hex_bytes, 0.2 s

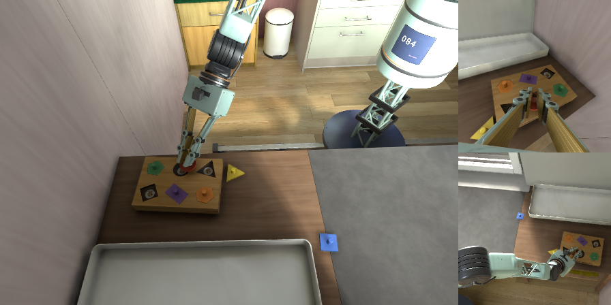R -164 672 438, -40 70 -59, -83 1 56, 12. Base. Camera 775, -4 83 56, 100 4 0

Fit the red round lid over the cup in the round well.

8358A78907F57F080DF50800800800
